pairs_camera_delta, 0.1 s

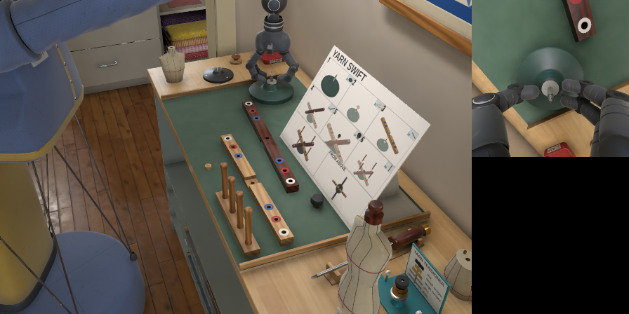R 117 -251 1678, 1 81 59, -97 -13 20, 36, tips 0 -30 159, 15 28 161, -15 29 160. Camera 862, -2 -80 -60

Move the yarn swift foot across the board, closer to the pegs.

position x=+0 y=-8 z=-6 grip=+1 thumb thumb_x=+0 thumb_y=+0 thumb_z=+0 index index_x=+0 index_y=+0 index_z=+0 middle middle_x=+0 middle_y=-1 middle_z=+0
